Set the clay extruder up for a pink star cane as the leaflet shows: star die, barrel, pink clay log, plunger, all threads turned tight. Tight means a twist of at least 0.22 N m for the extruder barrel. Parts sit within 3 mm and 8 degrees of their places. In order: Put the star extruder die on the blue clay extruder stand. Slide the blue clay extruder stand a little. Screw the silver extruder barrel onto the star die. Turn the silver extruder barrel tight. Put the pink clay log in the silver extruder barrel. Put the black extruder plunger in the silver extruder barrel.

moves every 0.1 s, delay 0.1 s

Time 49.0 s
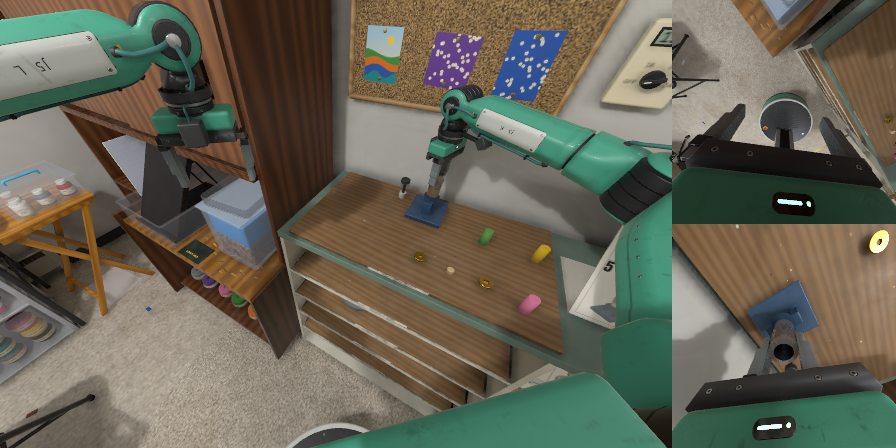C543 R572597402500600499423499437034e622551323 L443562348500600500598500521110e374519286

hold
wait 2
R499499499500500500500
hold
hold
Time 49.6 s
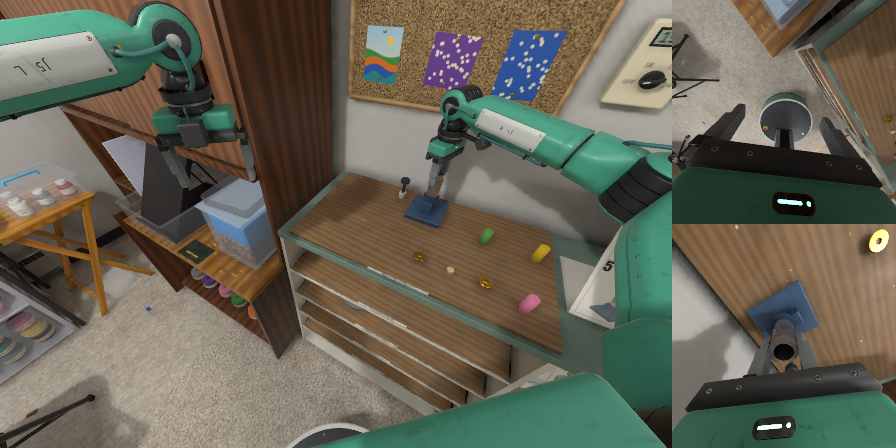C543 R572597403500600499422499437034e621552323 L443562349500600500598500521110e374519287

hold
R499499498500497500511
R500499498501485500500
R500499497500471500500
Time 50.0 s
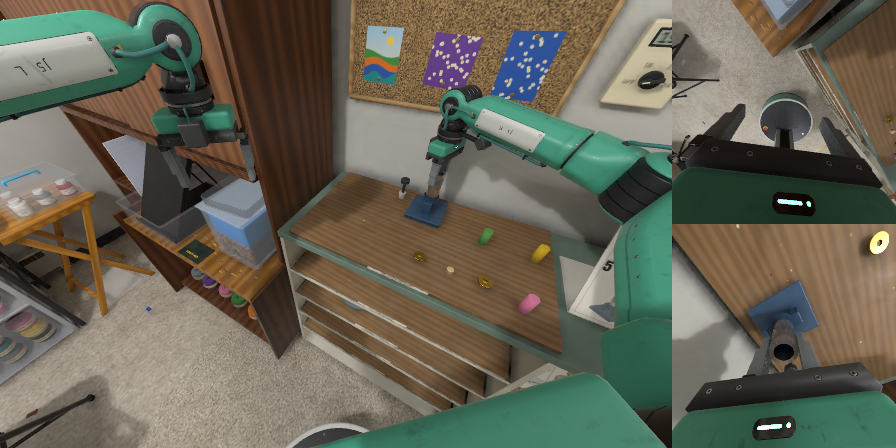C543 R572597403500600500425499434045e621552323 L443562349500600500598500521110e374519287

R500498497500458500500
R499498498500449500500
R499499499500446500500
R499499499499445500500
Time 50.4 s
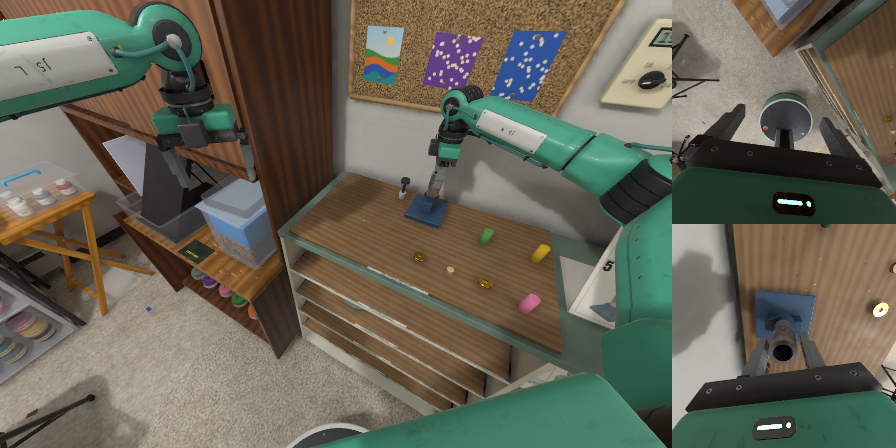C543 R572597402500600500482500402045e622552323 L443562349500600500598500521110e374519287

R500499499499446499500
R500498499500446500500e497499503
R499498499500445500500
R499498498500445500500
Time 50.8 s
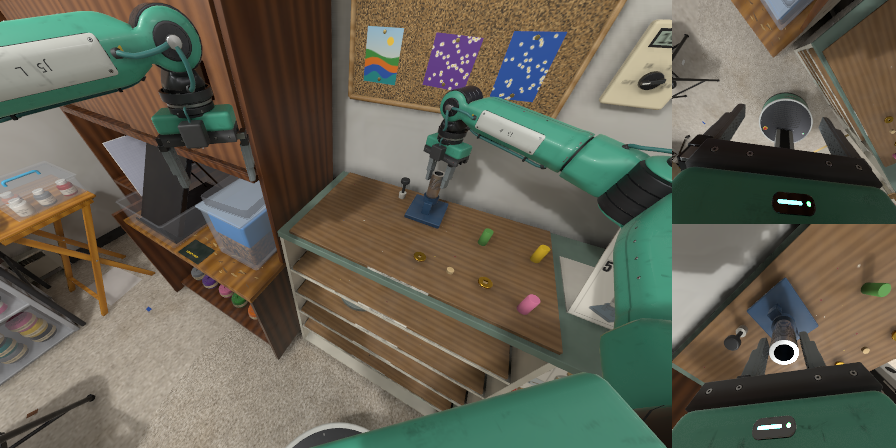C543 R572598403500600500560500420045e622553323 L443563349500600500598500521110e374520287

R499499498499446500500
R500499499499447500500
R500499499500454500500
R500499499500464500484e498497501
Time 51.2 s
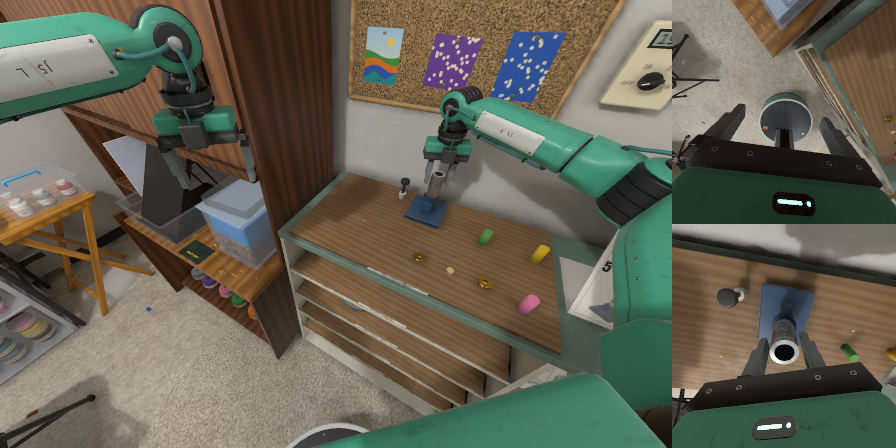C543 R572598403500600500599500488045e622554323 L443563349500600500598500521110e374520287

R499499499500480499500
R499498499500496499500
R499498499500514500500
R499498499500529500500
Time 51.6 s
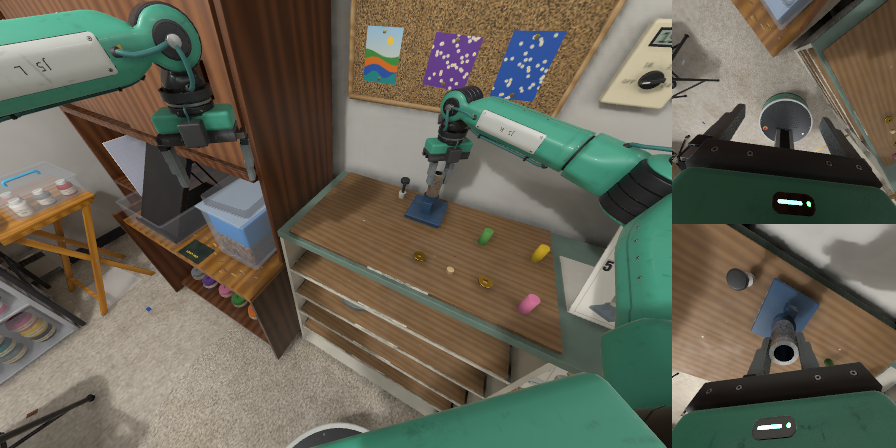C543 R572598403500600500600500510035e622552323 L443562349500600500598500521110e374519287

R499498499500542499494
R499498499501551499500
R499498499501554499500
R499498499501554499500
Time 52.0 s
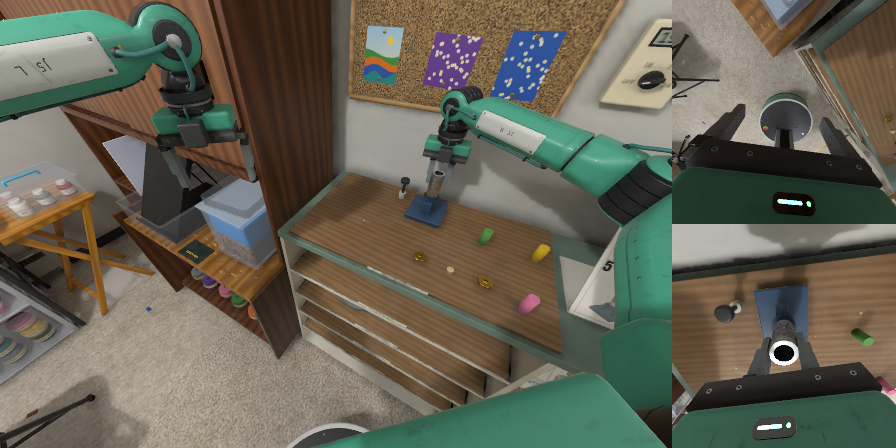C543 R572598403499600500584500446035e622553323 L443562349500600500598500521110e374519287

R499498499501555499500e497497502
R499498498501555500500
R499498498501554500500
R499498498501554500500
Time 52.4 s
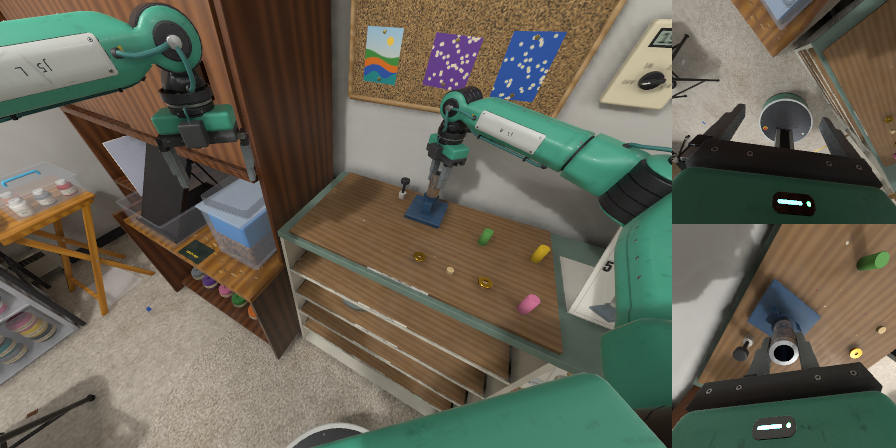C543 R572598402500600500517500402035e622552323 L443562349500600500598500521110e374519287

R499498498501555500500
R499498498501554500500
R499498498501546499500e497497502
R499498498501535499500
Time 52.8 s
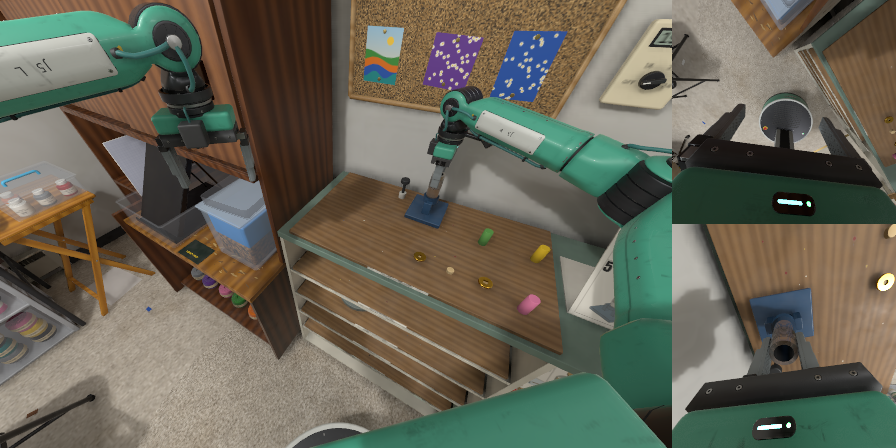C543 R572598402500600499441499419035e622553323 L443562349500600500598500521110e374519287

R499498498501520499500
hold
hold
hold
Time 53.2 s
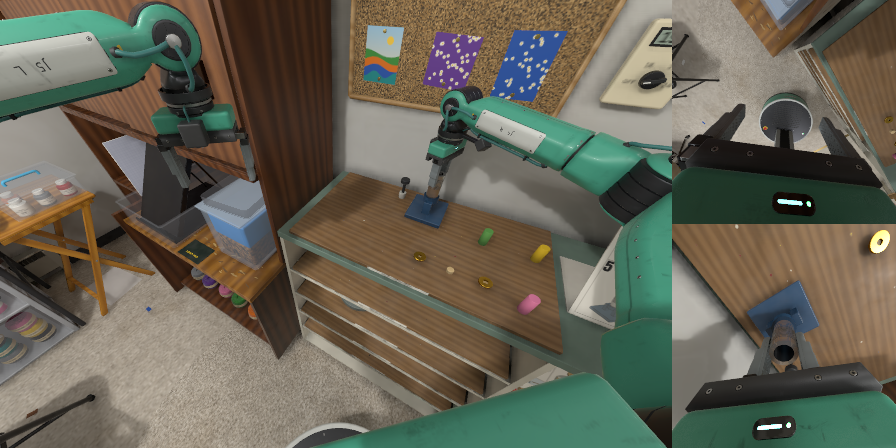C543 R572598403500600500423499437035e622552323 L443562349500600500598500521110e374519287

R499497498500484499511
R499497498500467500500
R499497498500455500500
R500499499500448499500
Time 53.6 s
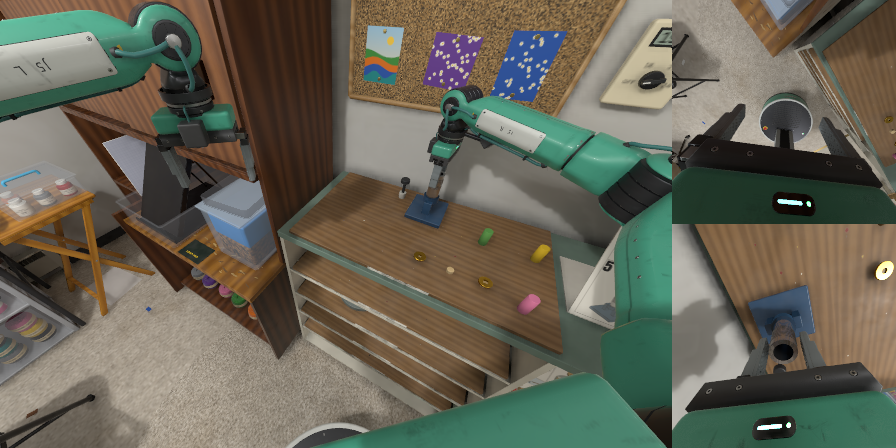C543 R572597403499600500447499415046e622552323 L443562349500600500598500521110e374519287

R500499499500445500500
R499499499500446500500
R500499499500446500500e497499503
R499498499499445500500
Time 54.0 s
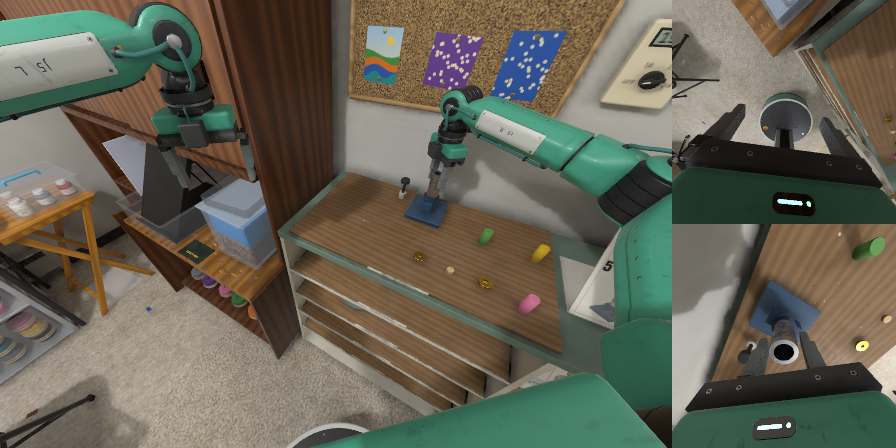C543 R572598403500600500526500403046e622553323 L443562349500600500598500521110e374519287

R499498498499445500500
R499499498500446500500
R500499499500446500500
R500498499500446500500
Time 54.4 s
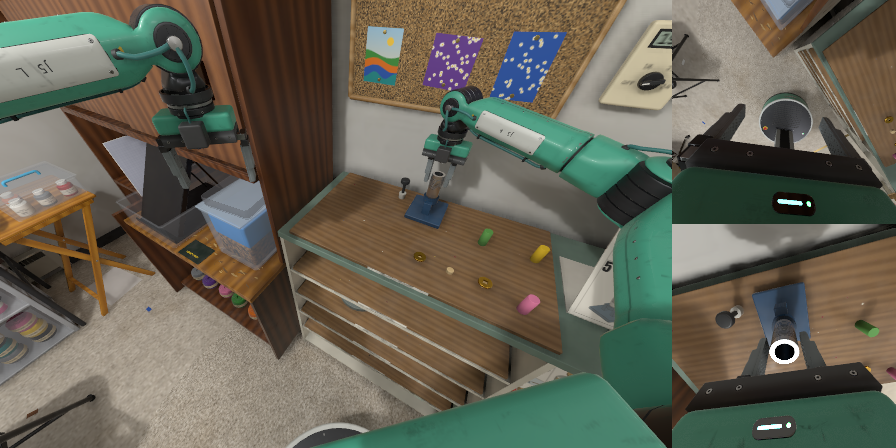C543 R572598403500600500589500454046e622553323 L443563349500600500598500521110e374520287

R499498499499452500500
R499499498499461499484e497496501
R499499498500478499500
R500498499500493500500
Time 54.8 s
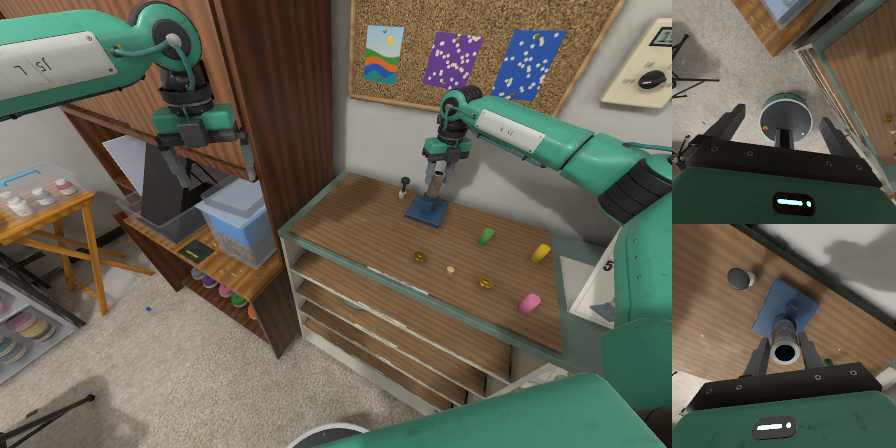C543 R572597403500600500598500517035e622552323 L443562349500600500598500521110e374519287

hold
hold
R499498499501500500493
R499498499501500500504
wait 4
R499497499
hold
hold
R499497499500508499500
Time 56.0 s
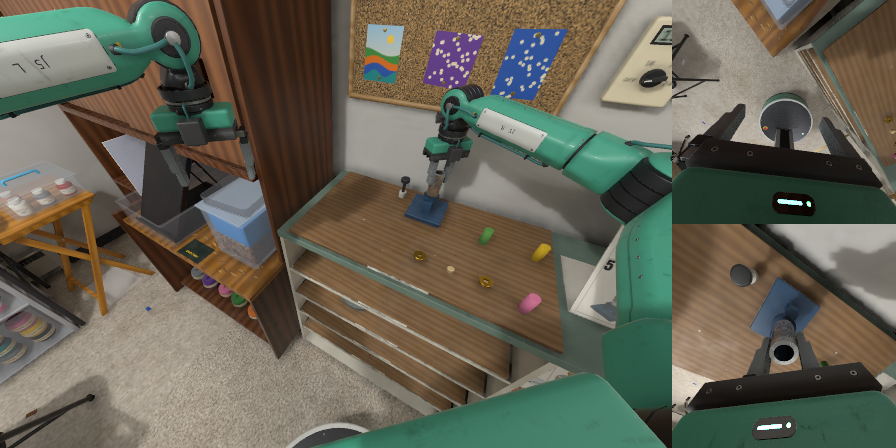C543 R572597402500600500598501520035e622551323 L443561349500600500598500521110e374519287

R499499499500523499500
R499500499501535499500
R499502499501542499500
R499503499501543499500
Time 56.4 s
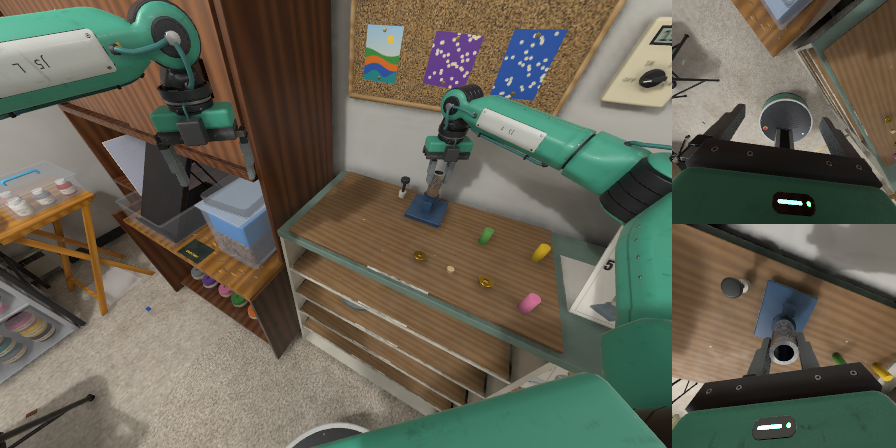C543 R572597403499600500599500490035e622552323 L443561349500600500598500521110e374519287

R499504499500540499500
R499504499500535500500
R499503499500526500500
R499503499500518499500
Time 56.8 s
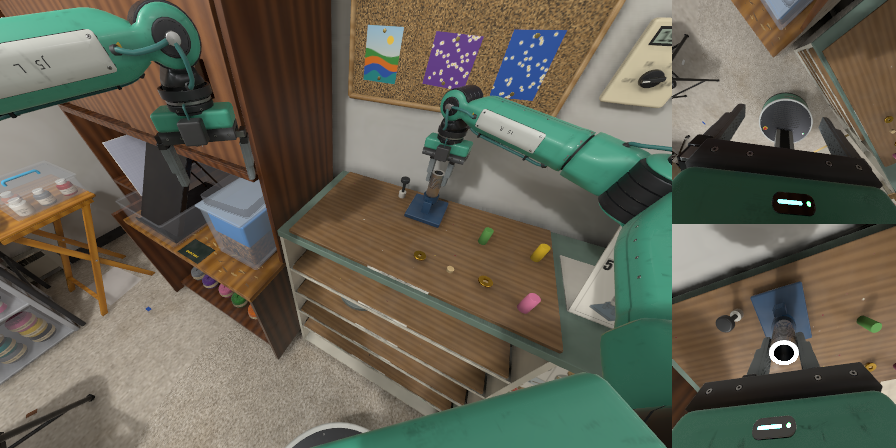C543 R572597403500600500576500435035e622552323 L443561349500600500598500521110e374519287

R499503499500519499500
R499503499500524500500
R499503499500526500500
R499503499500526500500
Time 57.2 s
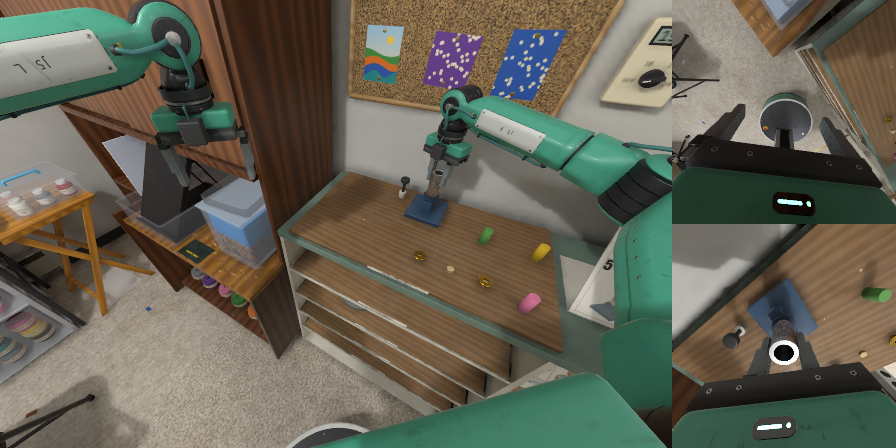C543 R572597403500600500552500414035e622552323 L443561349500600500598500521110e374519287

R499503499500526500500
R499503499500526500500
R499503499500526500500
R499503499500526500500
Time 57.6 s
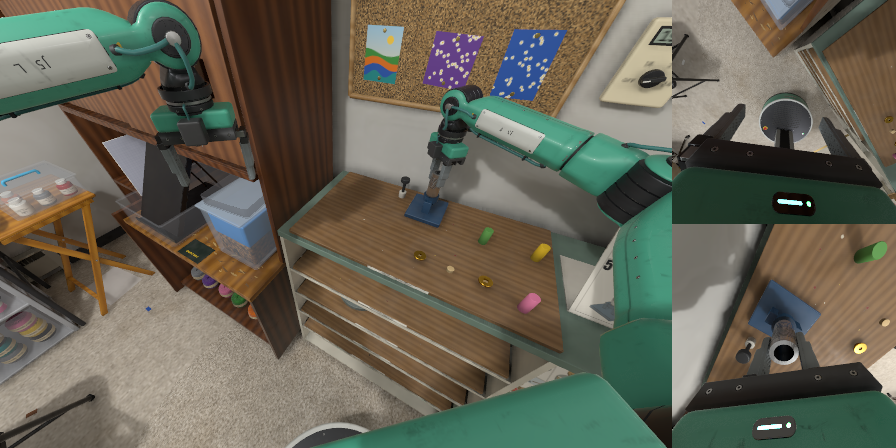C543 R572597403500600500515500401035e622553324 L443561349500600500598500521110e374519287

R500499499500492500500
hold
hold
hold
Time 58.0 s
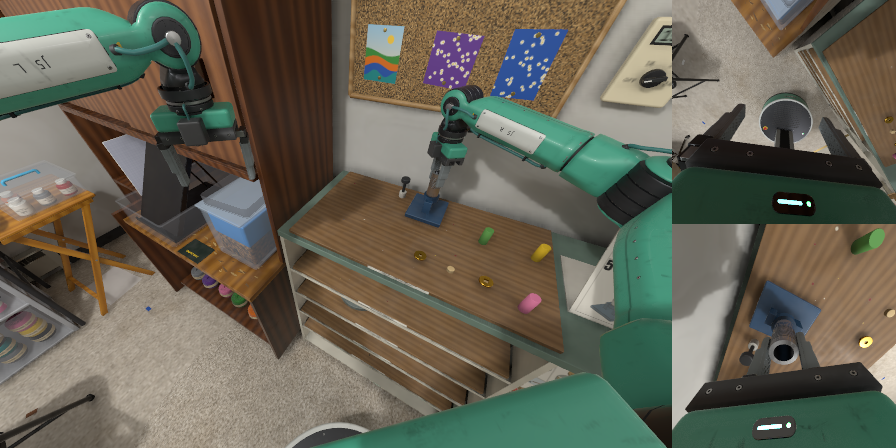C543 R572597403499600500512500401035e622553323 L443561349500600500598500521110e374519287

hold
R500499499500503500500
R500501499500510499500
R500502499500517499500
R500503498500519500500
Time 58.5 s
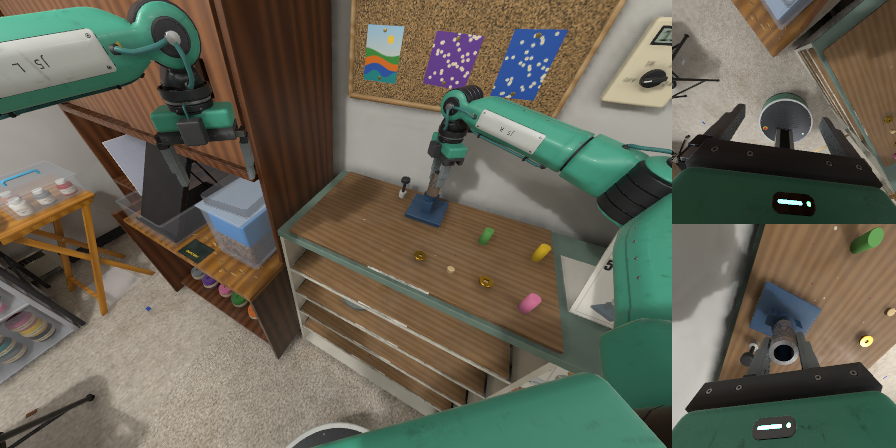C543 R572597403499600500506500400035e622553323 L443561349500600500598500521110e374519287

R499503498500518500500
R500503498500516500500
R500503498500513500511
R500503498500508500500
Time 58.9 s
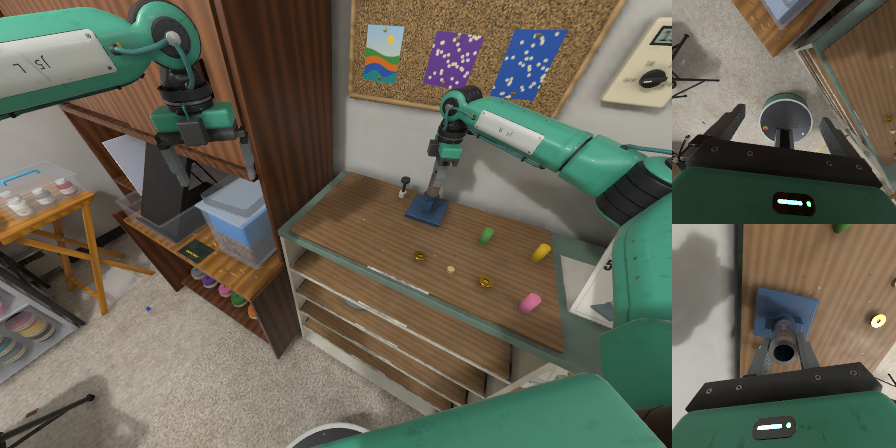C543 R572598403500600500481500402035e622553323 L443561349500600500598500521110e374519287

R500500499
R499496499
R499495499
hold
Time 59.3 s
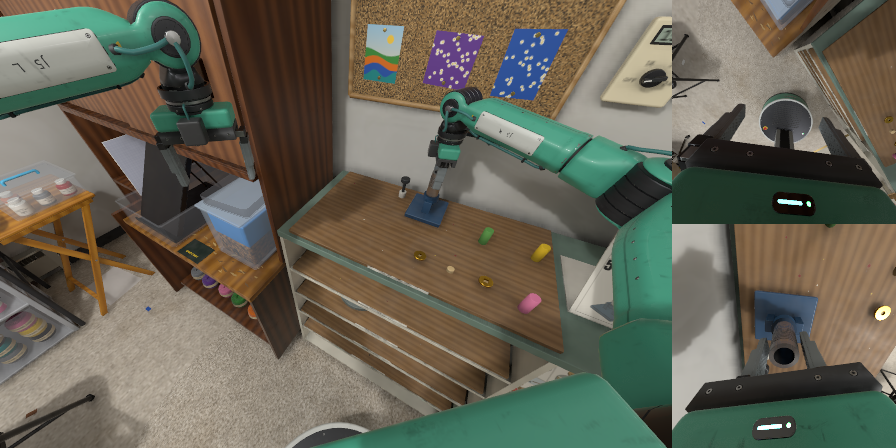C543 R572598403500600500474500403046e622554323 L443561349500600500598500521110e374519287

R499498498
hold
hold
R499489499
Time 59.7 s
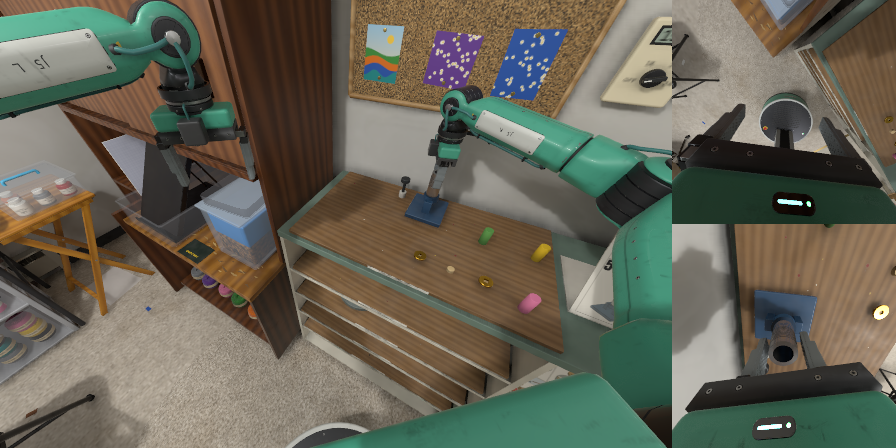C543 R572598403500600500475500403046e622553323 L443561349500600500598500521110e374519287

R500479499
R500471498
R500469495500500500504
R503476485
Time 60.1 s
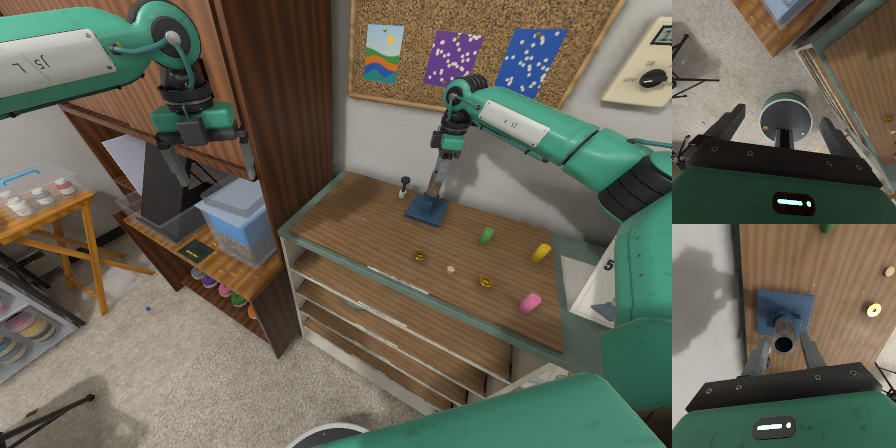C543 R572590402500600500475500403046e621551323 L443561349500600500598500521110e374519287

R508486473
R513496462
R515502454
R515507451
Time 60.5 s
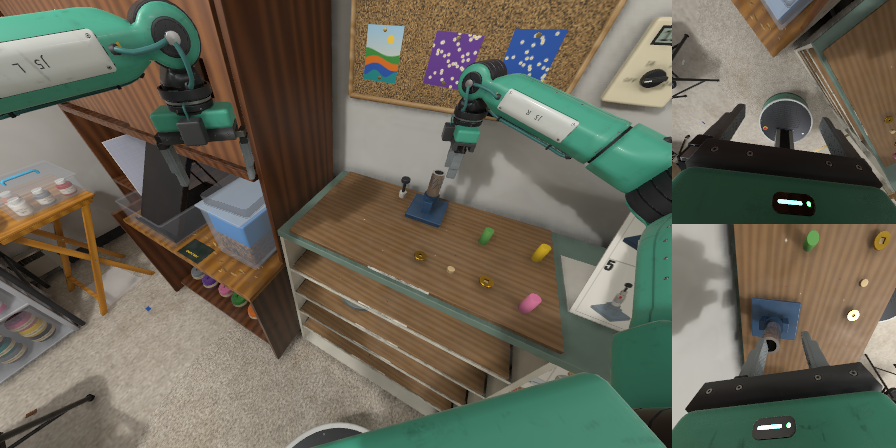C543 R576584392500600500475500403050e629550317 L443561349500600500598500521110e374519287

R515509451
R514510451
R514510451
R515510451
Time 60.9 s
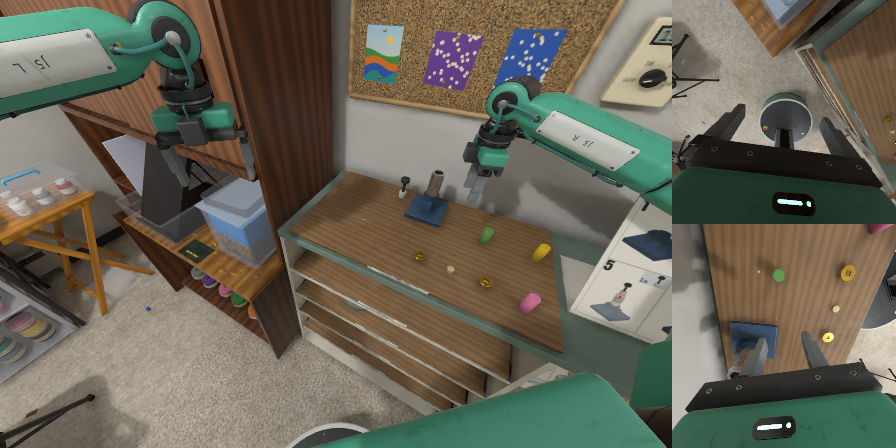C543 R583588372500600501475500403050e642553301 L443561349500600500598500521110e374519287

R516510451499501500500
R515510451
R515510450
R515510450
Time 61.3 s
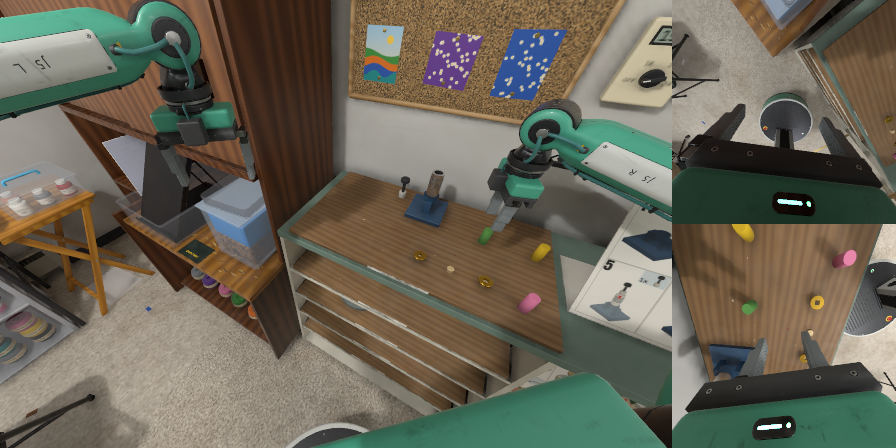C543 R590592351500600500474500403050e652556283 L443561349500600500598500521110e374519287

R515511451
R514512452e511505450
R514513454e507507450 Le502502502
R512516461e503508455
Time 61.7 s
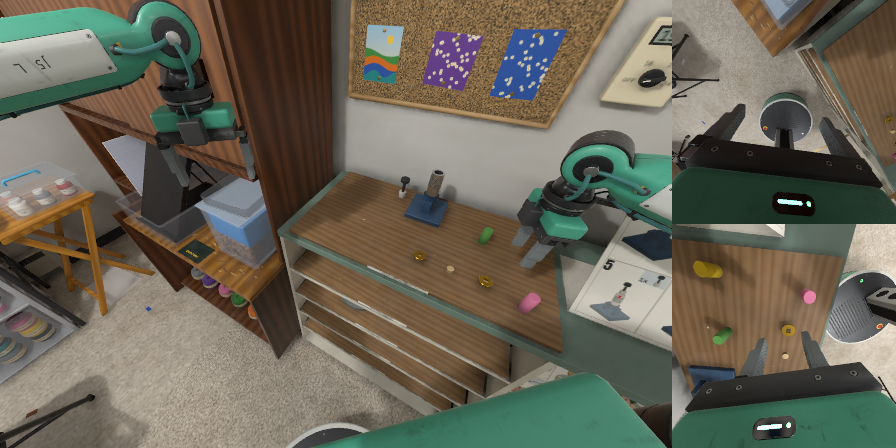C543 R597597330500600500474500404050e658558260 L443561349500600500598500521110e374519287

R509518469e502504463
R505517481
R501513492
R499507497
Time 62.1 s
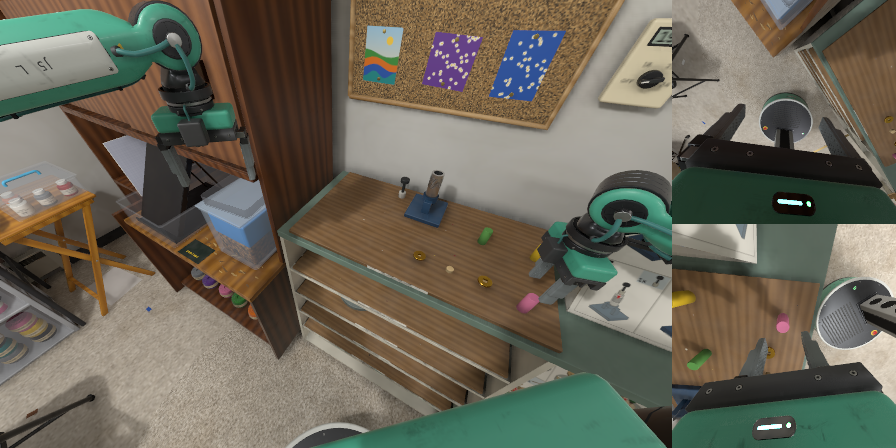C543 R601606317500600500474500404050e659561244 L443562349500600500598500521110e374520288

hold
R500499499
hold
hold
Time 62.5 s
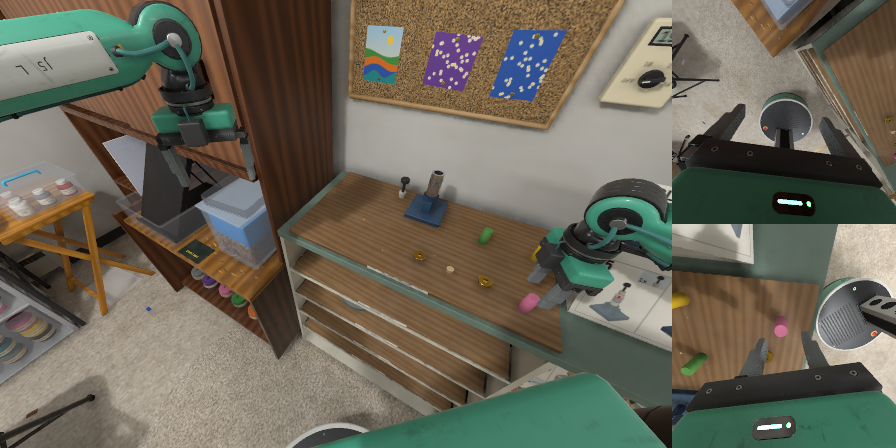C543 R601608317500600500474500404050e659560243 L443562349500600500598500521110e374520288

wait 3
R500499499
hold
hold
R499499499
R500503499
R502509500
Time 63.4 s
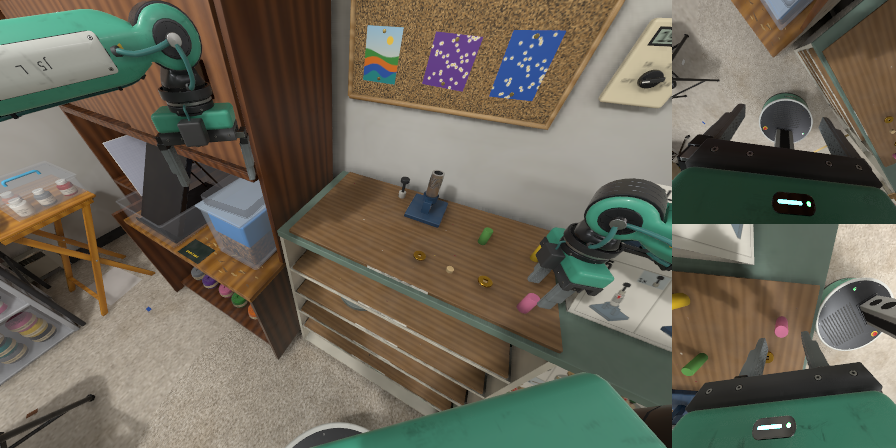C543 R601608317500600500474500404050e659560243 L443562349500600500598500521110e374520288

R502513500
R502515499
R501513499
R500508498
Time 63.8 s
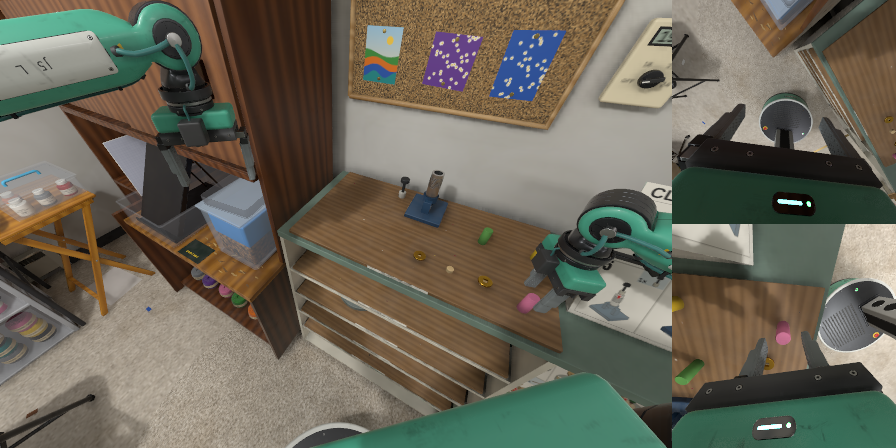C543 R603614317500600500474500404050e659560242 L443562349500600500598500521110e374520288

R499503499
R499500499
hold
R499499499500500500469
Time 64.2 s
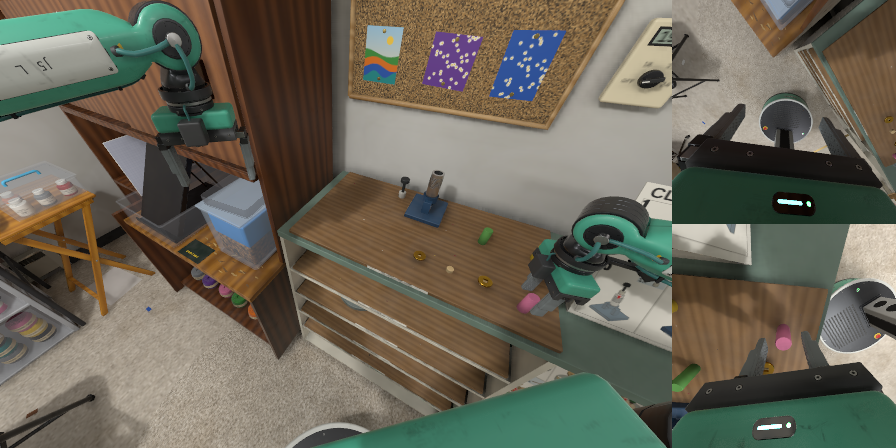C543 R603616317500600500474500404050e659559242 L443562349500600500598500521110e374520288

hold
hold
hold
hold
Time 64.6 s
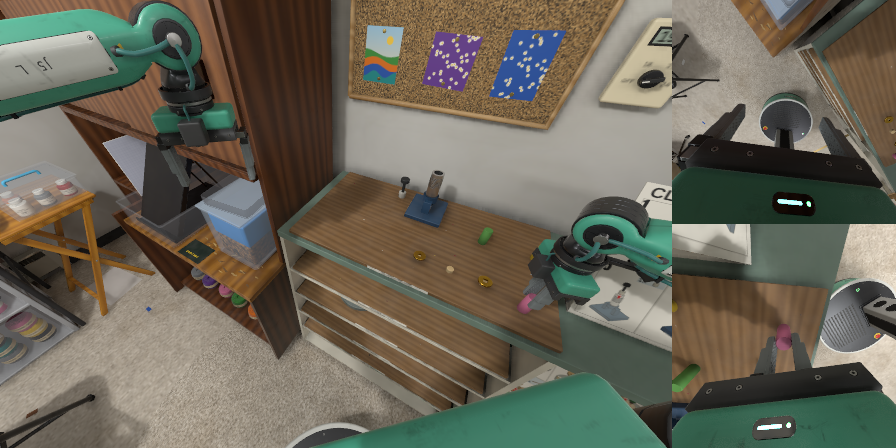C543 R603616317500600499474499404022e659559242 L443562349500600500598500521110e374520288

hold
R499489499
R499478502
R495472513
R490470526
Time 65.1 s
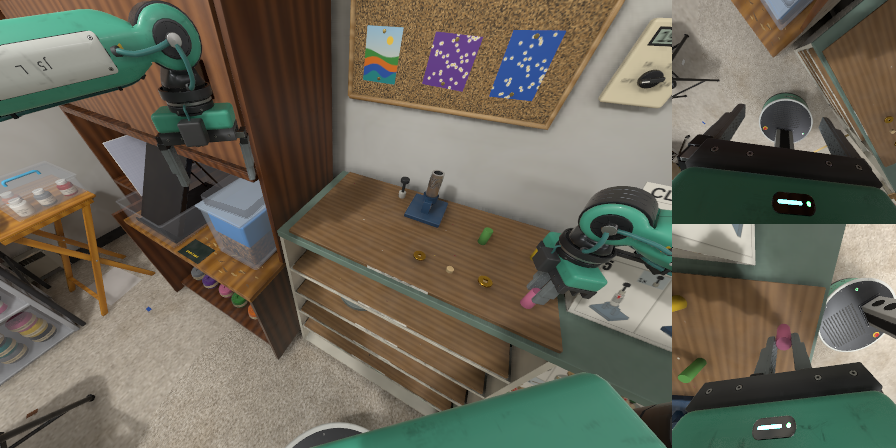C543 R602610318500600500474500404022e659560243 L443562349500600500598500521110e374520288

R487471537500501500500
R485474542
R484477544
R483478545
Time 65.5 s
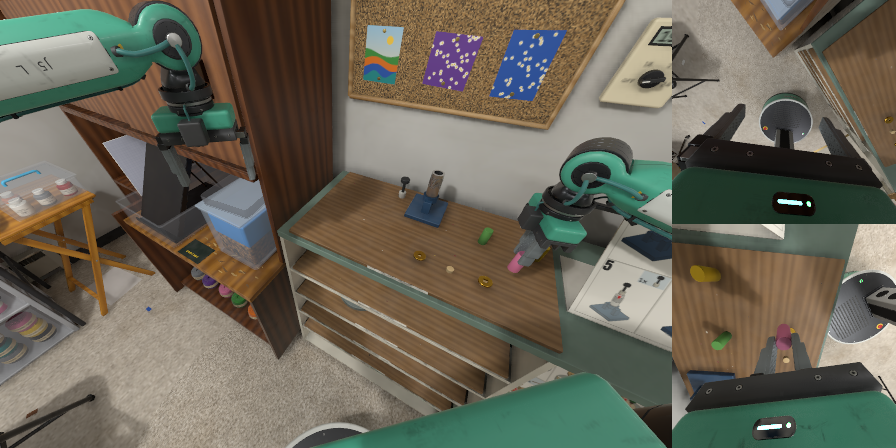C543 R596598335499600499473499404022e658558262 L443562349500600500598500521110e374520287

R483478545
R483478545
R483479545e479489546
R483479545
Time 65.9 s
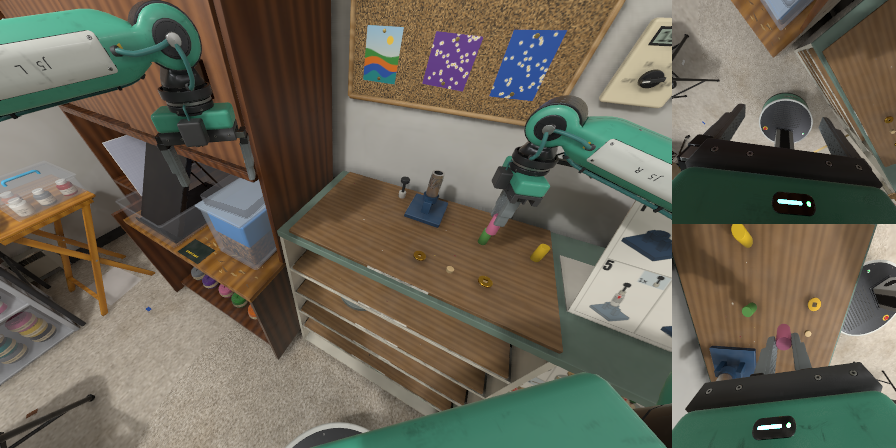C543 R589589355499600499473499404022e651556284 L443562349500600500598500521110e374519287

R484477545
R484478545
R484478546
R483479546
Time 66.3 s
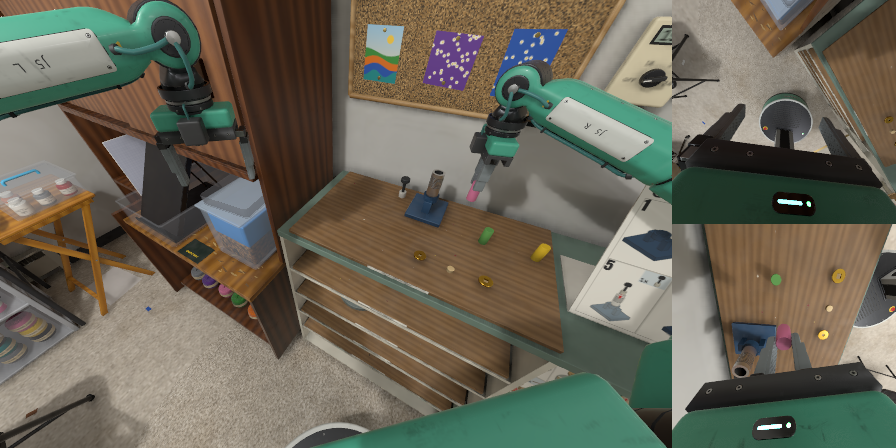C543 R582580375499600499473499404022e641551303 L443561349500600500598500521110e374519287

R483480545
R484482544
R486488539e467487527
R488496532e472491521
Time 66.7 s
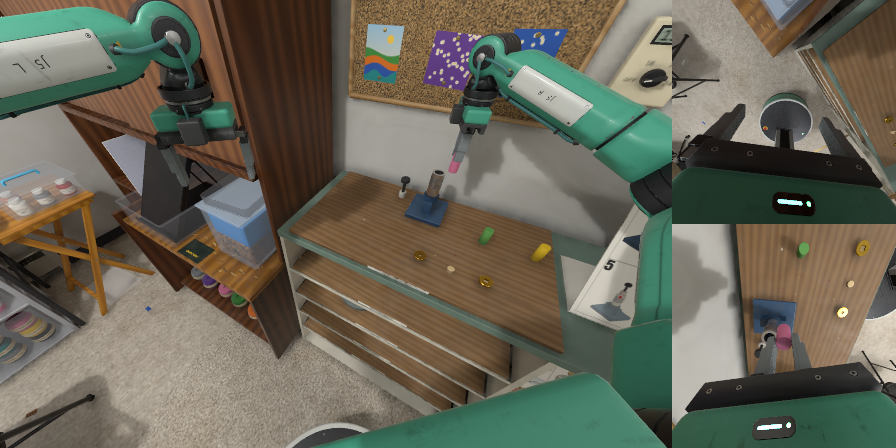C543 R575572395499600499473498404022e626546319 L443561349500600500598500521110e374519287

R493504519
R498510508
R501507502
hold
